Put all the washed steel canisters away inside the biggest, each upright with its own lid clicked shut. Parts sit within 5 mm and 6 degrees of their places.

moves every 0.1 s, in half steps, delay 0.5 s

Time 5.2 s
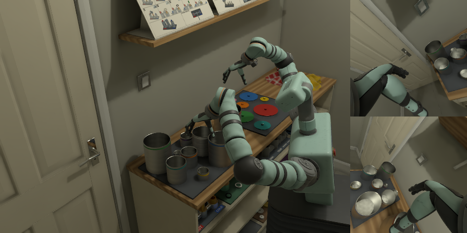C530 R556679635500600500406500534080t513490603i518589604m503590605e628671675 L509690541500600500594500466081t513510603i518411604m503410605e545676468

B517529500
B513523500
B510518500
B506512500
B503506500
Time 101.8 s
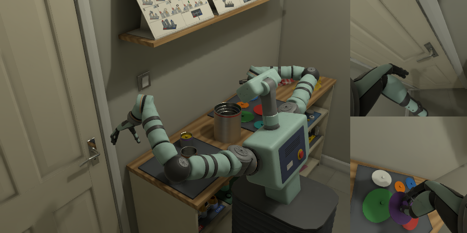C530 R591740723501600500500500600007t513528604i520548606m505549605e665695676 L435699551500600500600500491081t513510603i518411604m503410605e488689489

R407492446500472502500
R407496444500472502500
R409496445500472502500
R409498445498474502500
R409498445498474502500
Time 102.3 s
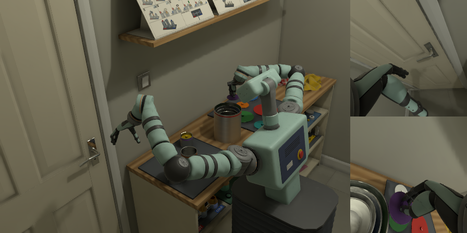C530 R569734709501600500477500597007t513528604i520548606m505549605e649694684 L435699551500600500600500491081t513510603i518411604m503410605e488689489

R409504445500474502500
R409512447502476502500
R414530450500478502500
R420546451500480502500t503515495
R425558456500482502500
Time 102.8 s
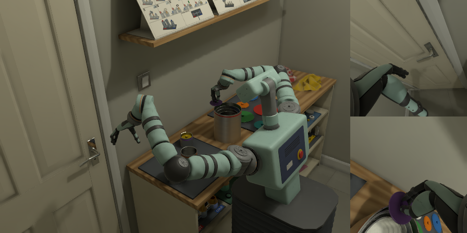C530 R539733693501600500450501587007t513529604i520548606m505549605e627695690 L435699551500600500600500491081t513510603i518411604m503410605e488689489

R429564459500484502500
R433566460500486502500
R440564463502488502500
R454560474502490502500
R471552484499494504500
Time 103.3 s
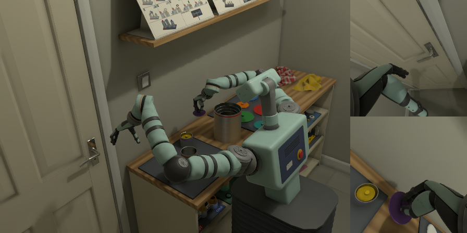C530 R517740679501600500434501575007t513528604i520548606m505549605e603699688 L435699551500600500600500491081t513510603i518411604m503410605e488689489

R486536491499496504500
R495522497
R500510498t502511497i498492497m500496499
hold
hold
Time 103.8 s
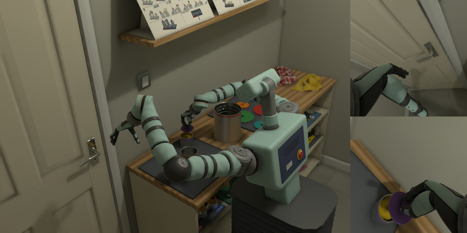C530 R498759668501600500425501566008t514528604i520548606m505549605e586709683 L435699551500600500600500491081t513510603i518411604m503410605e488689489

hold
hold
hold
hold
R505498503
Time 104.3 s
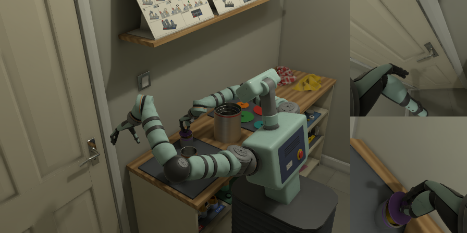C530 R496764667500600500424500565008t514528605i520548606m505549606e583713682 L435699551500600500600500491081t513510603i518411604m503410605e488689489

hold
hold
hold
R507500497502500500500
R511506496
R509510498502500500500t501512496
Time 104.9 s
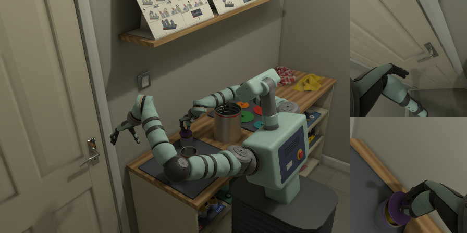C530 R496764668500600500424500565008t514528605i520548606m505549606e584713682 L435699551500600500600500491081t513510603i518411604m503410605e488689489

R506514499
R504514499
R502514500e496502497
R502514500e496500497
R504516501t501513496i498491497m500496498
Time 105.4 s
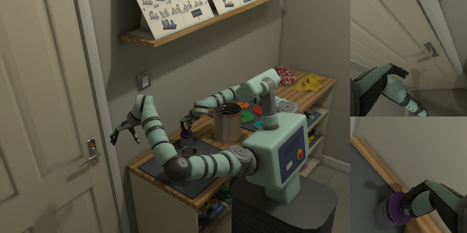C530 R497765667500600501424499565008t514528605i520548606m505549606e584713682 L435699551500600500600500491081t513510603i518411604m503410605e488689489

R504516501500500500500t501514495m500495497
Rt501515495m500493497
hold
Rm499493497
R504514503
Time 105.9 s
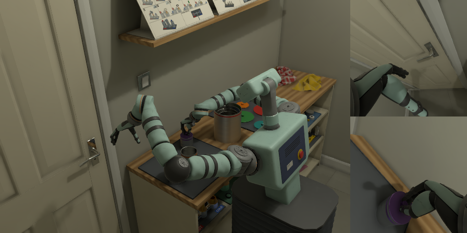C530 R498768667499600502424498565008t514528604i520549606m505549606e584714682 L435699551500600500600500491081t513510603i518411604m503410605e488689489

R504510503
R504502503
R504486501
R504468499
R505446495
R505432487500498500500
R504426470500494500500
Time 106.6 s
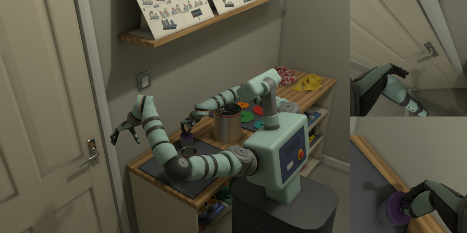C530 R498768667499600502424498564008t514528604i520549606m505549605e584714682 L435699551500600500600500491081t513510603i518411604m503410605e488689489

R504428452500490500500
R503434433498486500500
R503442417498482500500
R505452407498480500500e474476476
R505462403498478498500e469484473
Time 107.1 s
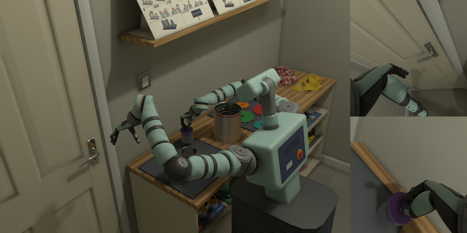C530 R498758666499600502423498564007t513528604i520549606m505548605e585707682 L435699551500600500600500491081t513510603i518411604m503410605e488689489

R505472405498478498500e465490470
R504482411498480500500
R505498427498482500500
R505510446498486500500
R505514466498492500500
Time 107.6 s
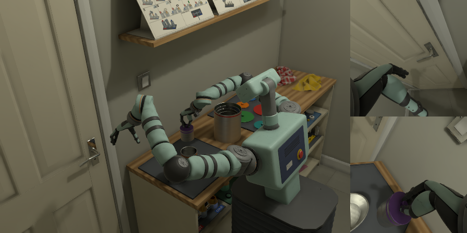C530 R498741644499600501414499551007t513528604i520549606m505548605e580697677 L435699551500600500600500491081t513510603i518411604m503410605e488689489

R503512484500496500500
R504506493
hold
hold
hold
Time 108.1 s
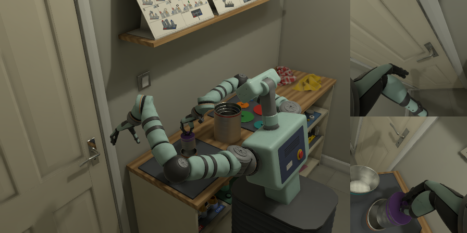C530 R499741623501600500407501536007t513528604i520549606m505548605e573696670 L435699551500600500600500491081t513510603i518411604m503410605e488689489

R504500503499500504500
R505506503497500505500
R507514504496500507500
R508520502498500508500
R506528501
